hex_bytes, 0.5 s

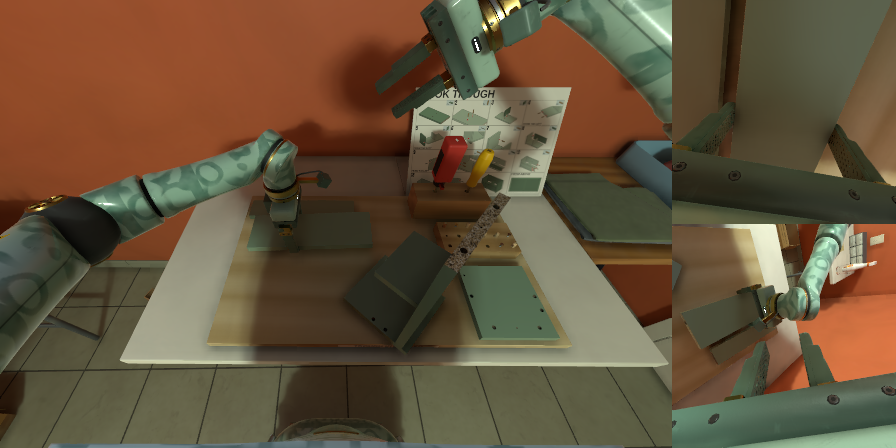R 81 161 371, -77 64 0, -64 -77 0, 35. L -97 478 383, 7 100 0, 0 0 -100, 100. Base. Head 0 50. Camera 555, 0 77 64, 100 0 0

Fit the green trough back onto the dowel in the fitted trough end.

7FE7FF7F9800800800AE89298712ED808C298072F8800800800800800
